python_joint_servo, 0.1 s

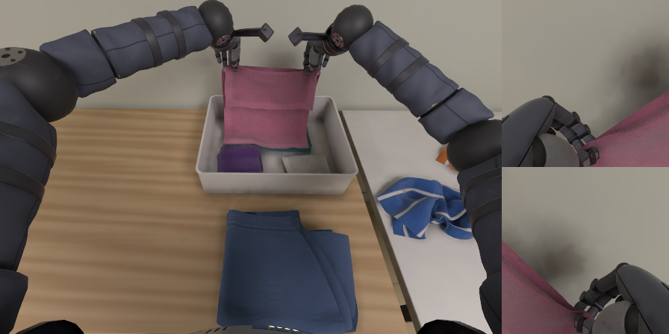R joints 76 30 -62 76 43 -67 37, 742 -172 1052, 23 0 -97, 97 8 22, 2, tips 15 44 123, 21 61 126, 3 60 126, -13 52 122, -27 54 109. L joints 96 15 -95 65 55 -58 57, 754 48 1057, 23 1 -97, -97 8 -23, 2, tips 19 -44 123, 21 -62 126, 4 -59 125, -13 -53 122, -28 -54 109. Torso joints 693. Base. Head 0 53. Camera 125 0 1396, 61 0 -80, 0 -100 0
right.servo_j([1.333, 0.522, -1.079, 1.327, 0.743, -1.165, 0.654])
right.gripper.move(0.002)
right.move_thumb(0.015, 0.044, 0.123)
right.move_index(0.021, 0.061, 0.126)
right.move_middle(0.003, 0.060, 0.126)
right.move_ring(-0.013, 0.052, 0.122)
right.move_little(-0.027, 0.054, 0.109)
left.servo_j([1.670, 0.269, -1.651, 1.139, 0.957, -1.006, 1.000])
left.gripper.move(0.002)
left.move_thumb(0.019, -0.044, 0.123)
left.move_index(0.021, -0.062, 0.126)
left.move_middle(0.004, -0.059, 0.125)
left.move_ring(-0.013, -0.053, 0.122)
left.move_little(-0.028, -0.054, 0.109)
torso.move(0.693)
base.move(0.000, 0.000, 0.000)
head.move(-0.001, 0.920)

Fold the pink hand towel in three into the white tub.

right.servo_j([1.322, 0.500, -1.085, 1.273, 0.725, -1.115, 0.642])
right.gripper.move(0.000)
right.move_thumb(0.019, 0.069, 0.110)
right.move_index(0.020, 0.041, 0.118)
right.move_middle(0.004, 0.050, 0.122)
left.servo_j([1.644, 0.254, -1.656, 1.099, 0.927, -0.967, 1.002])
left.gripper.move(0.000)
left.move_thumb(0.020, -0.067, 0.110)
left.move_index(0.020, -0.041, 0.119)
left.move_middle(0.005, -0.051, 0.121)
base.move(0.000, 0.000, 0.001)
head.move(-0.001, 0.922)
